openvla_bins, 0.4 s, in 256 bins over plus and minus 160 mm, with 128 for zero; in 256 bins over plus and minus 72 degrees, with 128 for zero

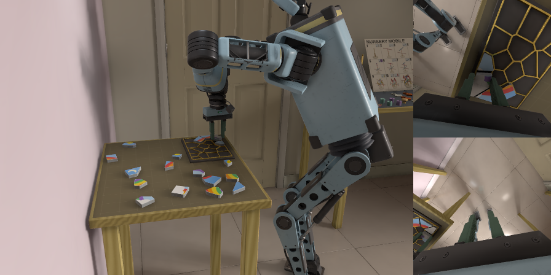R 64 -223 1695, 1 94 35, 39 -32 86, 27. L 45 -9 1450, 1 94 35, -94 13 -33, 34. Base. Camera 542, -1 -94 -35

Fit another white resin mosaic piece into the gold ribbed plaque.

128 128 128 128 128 128 64 128 136 131 128 128 128 69 128 128 128
